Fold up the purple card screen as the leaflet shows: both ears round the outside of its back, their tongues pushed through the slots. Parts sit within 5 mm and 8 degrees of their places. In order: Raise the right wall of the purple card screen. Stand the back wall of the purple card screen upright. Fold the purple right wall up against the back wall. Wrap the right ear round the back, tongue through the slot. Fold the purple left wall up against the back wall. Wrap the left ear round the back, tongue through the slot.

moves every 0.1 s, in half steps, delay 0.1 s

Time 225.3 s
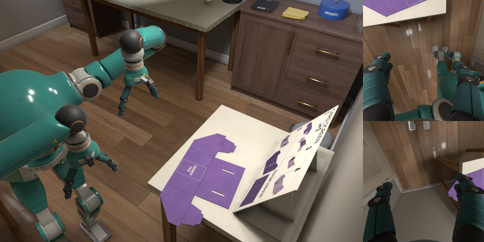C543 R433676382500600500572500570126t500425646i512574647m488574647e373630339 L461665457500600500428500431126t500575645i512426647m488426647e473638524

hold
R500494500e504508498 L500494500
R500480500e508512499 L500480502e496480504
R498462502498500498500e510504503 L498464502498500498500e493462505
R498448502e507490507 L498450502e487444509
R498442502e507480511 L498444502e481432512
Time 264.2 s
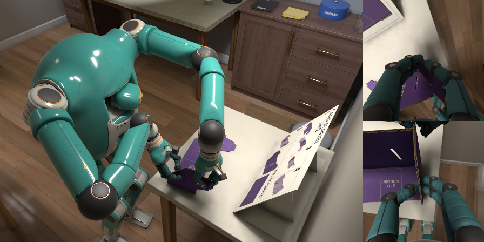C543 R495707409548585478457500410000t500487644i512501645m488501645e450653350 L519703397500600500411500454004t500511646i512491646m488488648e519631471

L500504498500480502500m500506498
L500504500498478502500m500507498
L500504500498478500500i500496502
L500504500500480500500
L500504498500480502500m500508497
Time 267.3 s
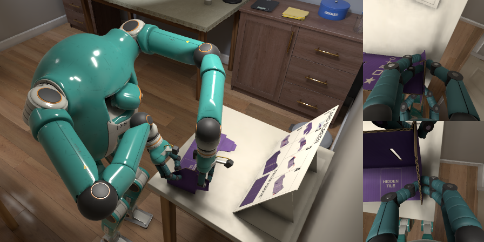C543 R495707409548585478457500410000t500487644i512501645m488501645e450653350 L518703400501600500460500408004t500512646i512487648m488494645e521629474

L492500501500520500500i500503499m500499501
L496500502i500505498m500497501
L498500502502504502500t500497499m500497501
Li500506498m500497501
Lt500496498i500507497
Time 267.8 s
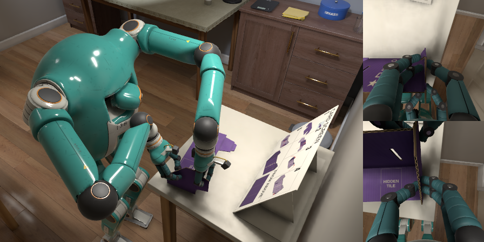C543 R495707409548585478457501410000t500487644i512501645m488501645e450653350 L517703401501600500451500413006t500513646i512487648m488492646e521629474

Lt500495498
Lt500498499i500504498m500504500
Li500502499
Lm500500499
Lt500490496i500509497m500504498
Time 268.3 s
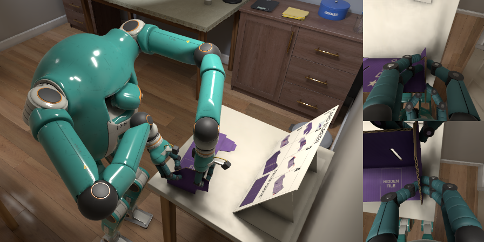C543 R495707409548585478457501410000t500487644i512501645m488501645e450653350 L517703401501600500451500413006t500513646i512487647m488493647e521629474

Lt500482491i500516493m500510494
Lt500476487i500521490m500515492
hold
L500498500i500516493
Lt500480489i500513494m500514493
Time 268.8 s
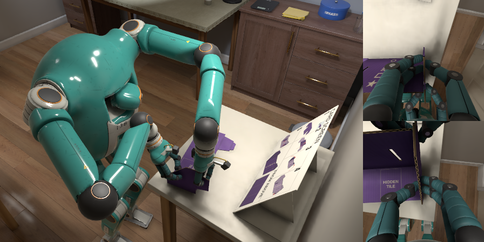C543 R495707410548585478457501410000t500487644i512501645m488501645e450653350 L516703401501600500451501413000t500509645i512492645m488496644e521629474

hold
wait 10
Lt500484492i500510496m500511494
L498498496500504500500t500495498i500503499m500504499
L499498492500506500500t500501500i500499500m500499500
L503496490500498500500t500502500i500498500m500498500
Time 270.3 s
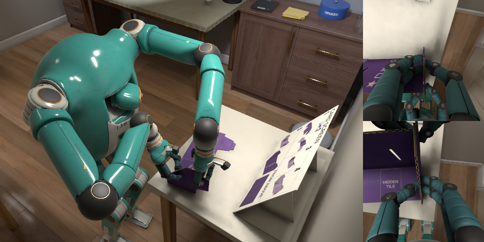C543 R495707409548585478457500410000t500487644i512501645m488501645e450653350 L516703400501600500449501414001t500510645i512491646m488494645e521629473

L511494493498488500500t500503499i500497499m500498499
L517492494498486500500t500503499i500498499m500498499
L519488494500490500500
L515476493t500501500
L511462495500498500500t500505501i500496500m500493501
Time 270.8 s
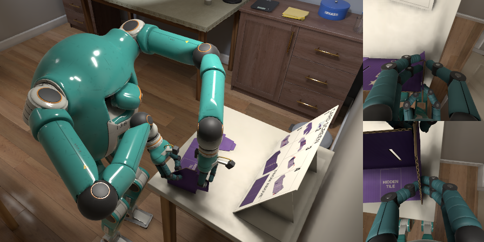C543 R495707409548585478457501410000t500487644i512501645m488501645e450653350 L520700398501600500456500410008t500514644i512487646m488491645e520628472

Ri500481488m500488495 L504450500500492500500t500514501i500487501m500484502
R500514500 L498444504502484502500t500521501i500479501m500477502
L491460507503464506500m500481501
R500514500 L487482509505446509500t500510500m500488500
L487496511505438509500m500494500
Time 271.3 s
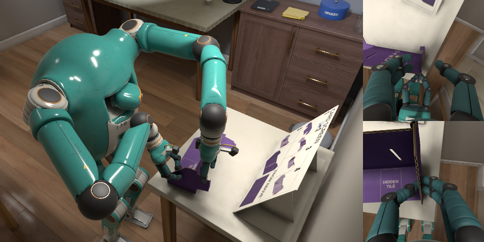C543 R496707410548585478457501410000t500487644i512501645m488501645e450653350 L519689399498600501475501403048t500534645i512468647m488469647e520622473

L487502511505436509500
L485504511507436509500e503494506
L485504511507436509500e503492508
L485504511505438509500
L487504511505442509500
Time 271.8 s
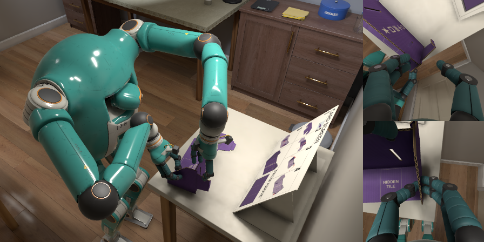C543 R496707410548585478457501410000t500487644i512501645m488501645e450653350 L514689403488599503540507408054t500536645i512465647m488465647e521621476

L493504507504464504500
L498502502502486502500
hold
hold
hold
L500526502
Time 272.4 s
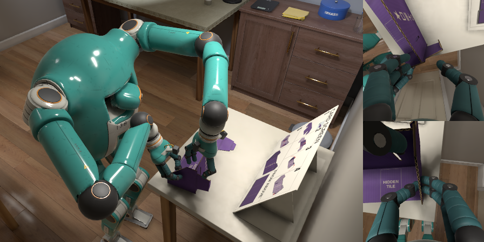C543 R496707410548585478457501410000t500487644i512501645m488501645e450654350 L512689404485599502555510417054t500536645i512465647m488465647e522621477

L500550502
L500558500500498502500
L500554500
L500550500
L500544502500496500500
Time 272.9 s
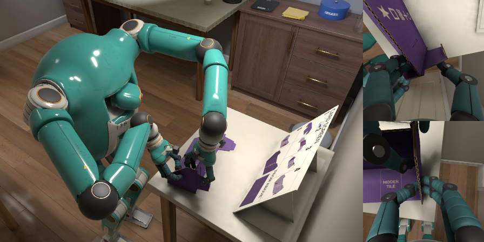C543 R496707410548585478457501410000t500487644i512501645m488501645e450654350 L512702404484599502555510417054t500536645i512465647m488465647e523629476

R500514502 L505528507498478502500t500496500i500503500m500503500
L509512513496460504500t500497500
R502514504 L509504513495462506500t500494499i500504499m500505499
L507504513497470506500t500489498i500508499m500508499
Rm500486493 L505506511498474504500t500484497i500512498m500512498
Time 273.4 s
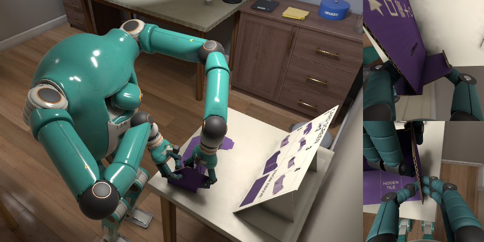C543 R496707410548585478457500410000t500487644i512501645m488502646e451654351 L513707406482598495573510433047t500533645i512469646m488468646e526630482

L503508510498476504500t500484496i500512498m500514497
L501508508496476504500t500485496i500509498m500514497
L499506508498478504500t500490497i500505499m500511498
L497504506500486502500t500494499i500502500m500508499
L496502502500494502500t500497500i500499501m500504500
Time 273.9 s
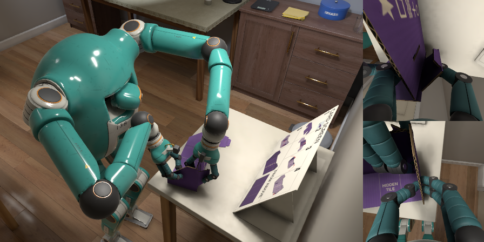C543 R496707410548585478457500410000t500487644i512500645m488502646e451654351 L514708409481597488586511449024t500521643i512482644m488478645e529630487

Lt500500501i500497502m500501501
Lt500501501i500496502m500499501
R500514502 L498502500500500500500t500502501i500496501m500498501
R500514504500494502500 L499504506500498500500i500496501
R501514506500488502500 L501504510500494500500t500499500i500499500m500499500
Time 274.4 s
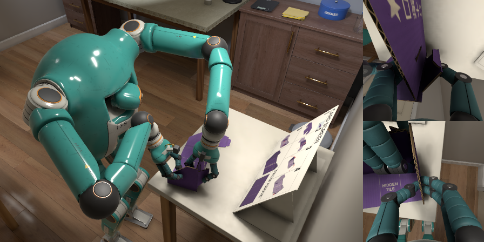C543 R496707410548585478457500409000t500487644i512500645m488502646e451654350 L514708409481597488586511451029t500524645i512478646m488479646e529630488

R501514506500486504500 L501504512498488500500t500491498i500505499m500504499
R501514506502488504500 L499504510498484502500t500482494i500512496m500511497
R500514504502492502500 L497504508498482504500t500478491i500515494m500514495
R500514504 L496504504498482504500i500511496
L492502503496484504500t500483493i500510497m500511496
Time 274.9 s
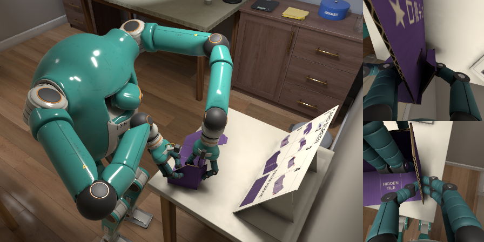C543 R496707411550585483466501406000t500487644i512501645m488502646e449653349 L514709412482597484592511463009t500514642i512489642m488488643e531629493

L492500501496486502500m500508499e503490510
Ri500482489m500485492 L492500501498492502500i500507499e500490502
Lt500486495m500507499
L494500497t500485494i500506499m500507498
Lt500484493i500507498m500507498
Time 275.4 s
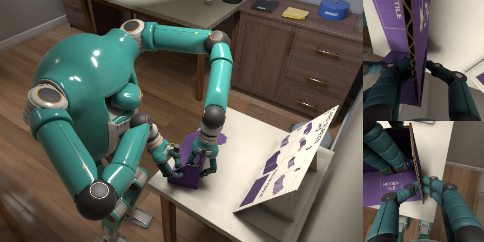C543 R496708412550585483466501406000t500487644i512501645m488502646e449653349 L514709412482596480595511470001t500511642i512493643m488492643e531628494

Lt500483492i500508497m500509497
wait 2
Lt500491496i500504498m500505498
Lt500500499i500501500m500500499
Lt500501500i500498500m500498500
Lt500502500i500497500m500496500
Lt500503500i500496500m500495501
Lt500507501i500491502m500489503
Lt500510502i500490503m500484504
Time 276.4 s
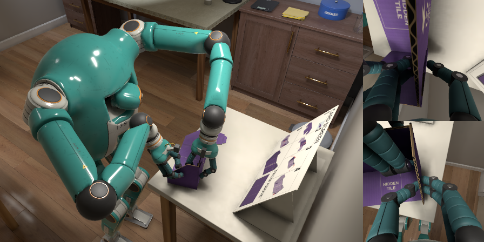C543 R496707412550585483466501406000t500487644i512501645m488502646e449653349 L513710413482596480595512470008t500516643i512490643m488492642e531628494

Li500490502m500482504
Lt500504502i500493502m500483504
Lt500501501m500485503
L498492496m500488503
L500478498
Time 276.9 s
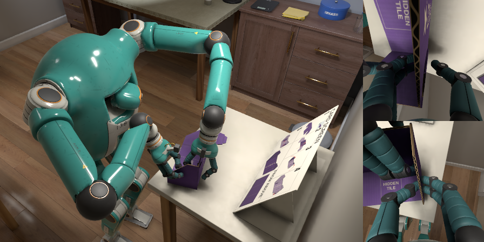C543 R496707412550585483466501406000t500487644i512501645m488502646e449653349 L513710413482596480595512470031t500524645i512478646m488474646e531628494

L502454500i500499500
L504426502m500499500
Rm500484492 L503410506t500503500i500496500m500498499
L499410512m500502499
L495426528494510495500m500505499
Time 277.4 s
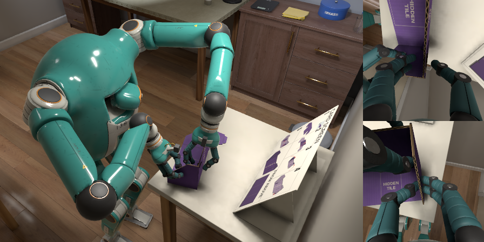C543 R496707412550585483466501406000t500487644i512501645m488502645e449653349 L513693414482596480595511470037t500525646i512476646m488468648e531617499

L493444548485526488500m500506499
L493464568478538482500
R500512500504498502500 L493484584472544477500
R500512496508496501500 L500504595470546475500
R501512490508498499500 L510516596470548475500
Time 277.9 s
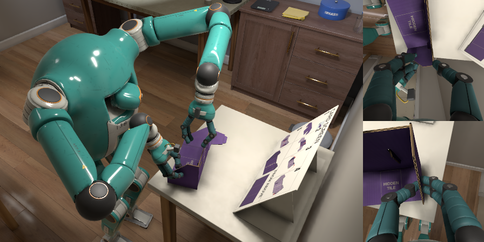C543 R496707412550585484467502406000t500487644i512501645m488502645e449652349 L512681428488594468584493447036t500527646i512474646m488473647e532612519

R504512484508502499500 L519526592472548477500e478520634
R506512481508506499500 L525532589472546477500
R508512479508510499500 L528534585474544477500
R508512479508512499500 L526534581476542477500
R508512481506510499500 L525534575476542479500
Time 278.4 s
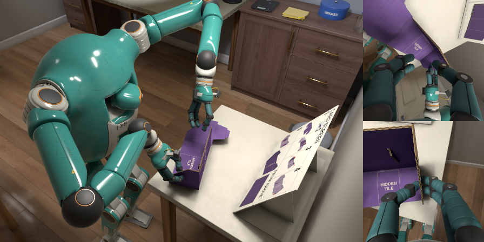C543 R498708408552585490463511408000t500487644i512501645m488501645e441652344 L517688455491584446546455423036t500527646i512474646m488473647e522619561

R506510484504508500500 L521532567478538482500
R505510486504506500500 L520532562480536482500
R505508490502504498500e492502497 L518536556480536480500e463526550
R503508494 L519546550478536480500e470538541
R500506496500502502500 L515554546478538482500e479548530
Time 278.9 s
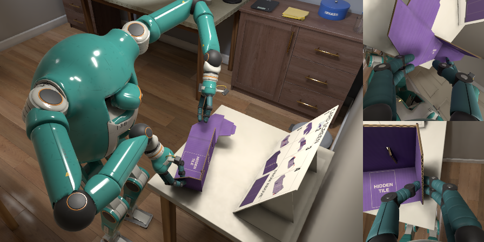C543 R499708405553584490458516411000t500487644i512501645m488501645e438652342 L522697472484573434509434425036t500527646i512474646m488473647e511625577

R500508496 L512566541476540479500e486556523
L510576537474542477500e493566513
L507564527480534482500
L505532513
L500510502498504498500
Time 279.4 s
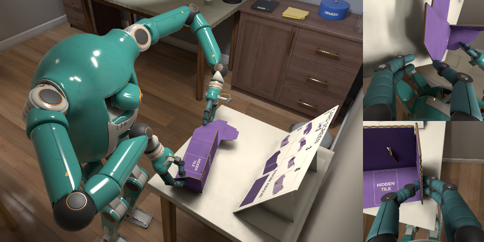C543 R499708405553584490458516411000t500487644i512501645m488501645e438652342 L525712481473563427476422442037t500527646i512474646m488473647e509638580

L498502500500502498500
L500502500
hold
hold
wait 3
L500502498
